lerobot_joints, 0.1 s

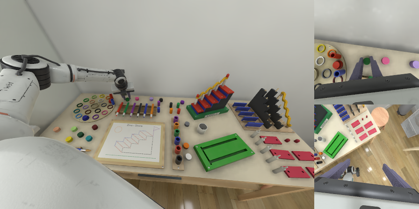R joints 14 110 20 112 -64 105 -137, 329 -419 1107, 17 -4 -98, -26 -97 0, 128. L joints 96 61 -121 79 71 -53 71, 568 528 776, 33 29 -90, 66 -75 0, 26. Torso joints 301. Base. Head 29 43. Camera 143 40 1275, 64 35 -68, 48 -88 0
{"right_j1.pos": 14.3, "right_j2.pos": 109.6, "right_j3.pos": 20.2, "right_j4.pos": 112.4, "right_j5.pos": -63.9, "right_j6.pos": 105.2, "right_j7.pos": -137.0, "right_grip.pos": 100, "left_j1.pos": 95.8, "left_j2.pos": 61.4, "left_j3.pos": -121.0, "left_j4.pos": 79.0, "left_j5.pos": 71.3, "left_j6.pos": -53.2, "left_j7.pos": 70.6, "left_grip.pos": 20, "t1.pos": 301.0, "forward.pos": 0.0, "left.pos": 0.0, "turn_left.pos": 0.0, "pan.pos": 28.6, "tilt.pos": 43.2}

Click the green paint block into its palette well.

{"right_j1.pos": 14.3, "right_j2.pos": 109.6, "right_j3.pos": 20.2, "right_j4.pos": 112.4, "right_j5.pos": -63.9, "right_j6.pos": 105.2, "right_j7.pos": -137.0, "right_grip.pos": 100, "left_j1.pos": 96.3, "left_j2.pos": 61.7, "left_j3.pos": -120.8, "left_j4.pos": 79.4, "left_j5.pos": 71.4, "left_j6.pos": -53.8, "left_j7.pos": 70.4, "left_grip.pos": 0, "t1.pos": 301.1, "forward.pos": 0.1, "left.pos": 0.0, "turn_left.pos": 0.0, "pan.pos": 28.5, "tilt.pos": 43.2}
